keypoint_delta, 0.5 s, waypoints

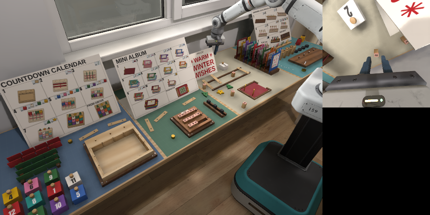R 331 611 1274, -2 98 18, -99 0 -12, 30. Base. Camera 1416, -2 65 76, 100 3 0

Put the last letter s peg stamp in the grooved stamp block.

R500531499500501501500500502 B500500500
